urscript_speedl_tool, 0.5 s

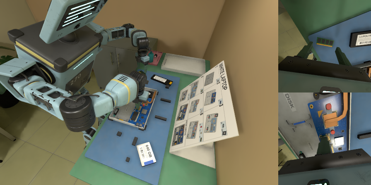R -3 611 496, 0 100 0, 94 0 -33, 0. L 27 595 863, 0 100 0, 60 0 -80, 76. Base. Camera 646, 0 71 71, 100 -1 0

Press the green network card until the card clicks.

speedl(in_tool([0.000, 0.000, -0.032, 0.00, 0.00, 0.00]), a=5) # right
rq_move(255) # right
speedl(in_tool([0.000, 0.000, 0.000, 0.00, 0.00, 0.00]), a=5) # left
rq_move(78) # left
set_base([0.000, 0.000, 0.000])
